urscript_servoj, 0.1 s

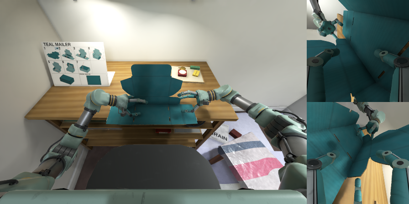R joints 54 47 -68 71 -57 78 121, 526 -169 65, 0 95 -31, 87 15 48, 100, tips 0 -58 147, 50 29 147, -51 29 147. L joints 27 27 -22 100 -123 85 143, 509 75 51, 20 -85 -49, -67 25 -70, 96, tips 0 53 146, 50 -29 147, -50 -29 147. Torso joints 358. Base. Head 0 50. Camera 100 0 569, 64 0 -77, 0 -100 0
servoj([0.9420, 0.8212, -1.1938, 1.2314, -0.9872, 1.3576, 2.1127]) # right
rq_move(75) # right
set_thumb([0.000, -0.058, 0.147]) # right
set_index([0.050, 0.029, 0.147]) # right
set_middle([-0.051, 0.029, 0.147]) # right
servoj([0.4665, 0.4747, -0.3765, 1.7401, -2.1515, 1.4889, 2.4995]) # left
rq_move(82) # left
set_thumb([0.000, 0.053, 0.146]) # left
set_index([0.050, -0.029, 0.147]) # left
set_middle([-0.050, -0.029, 0.147]) # left
set_torso([0.358])
set_base([0.000, 0.000, 0.0000])
set_head([-0.0009, 0.8709])

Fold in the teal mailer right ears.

servoj([0.8725, 0.8993, -1.1818, 1.4554, -0.9649, 1.2129, 2.2066]) # right
set_index([0.051, 0.029, 0.147]) # right
set_middle([-0.050, 0.029, 0.147]) # right
servoj([0.4342, 0.4654, -0.3774, 1.7294, -2.1606, 1.4534, 2.4581]) # left
rq_move(43) # left
set_thumb([0.000, 0.090, 0.139]) # left
set_index([0.051, -0.029, 0.147]) # left
set_middle([-0.045, -0.028, 0.147]) # left
set_base([0.000, 0.000, -0.0003])
